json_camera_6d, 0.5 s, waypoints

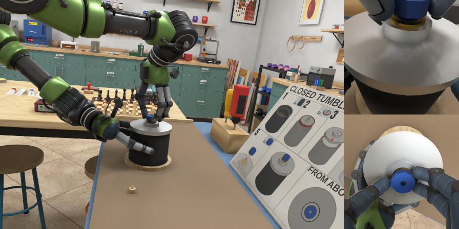R -57 1 786, -10 96 26, 74 24 -63, 27, tips 0 -23 145, 12 22 146, -12 21 146. L -72 76 804, 88 38 28, 18 28 -94, 102, tips 0 60 145, 12 -60 147, -12 -59 147. Camera 354, 11 -96 -26
{"right": {"position": [-0.057, 0.001, 0.786], "rotation": [0.668, -0.128, 0.733, 0.738, 0.242, -0.630], "gripper": 0.027, "thumb": [0.000, -0.023, 0.145], "index": [0.012, 0.022, 0.146], "middle": [-0.012, 0.021, 0.146]}, "left": {"position": [-0.072, 0.076, 0.804], "rotation": [0.435, -0.883, -0.175, 0.184, 0.278, -0.943], "gripper": 0.102, "thumb": [0.000, 0.060, 0.145], "index": [0.012, -0.060, 0.147], "middle": [-0.012, -0.059, 0.147]}}

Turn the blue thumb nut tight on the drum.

{"right": {"position": [-0.058, 0.000, 0.785], "rotation": [0.210, -0.225, 0.951, 0.971, 0.158, -0.177], "gripper": 0.028, "thumb": [0.000, -0.024, 0.146], "index": [0.012, 0.021, 0.147], "middle": [-0.012, 0.023, 0.147]}, "left": {"position": [-0.073, 0.080, 0.806], "rotation": [0.440, -0.881, -0.173, 0.187, 0.279, -0.942], "gripper": 0.087, "thumb": [0.000, 0.020, 0.143], "index": [0.012, -0.028, 0.147], "middle": [-0.012, -0.027, 0.146]}}
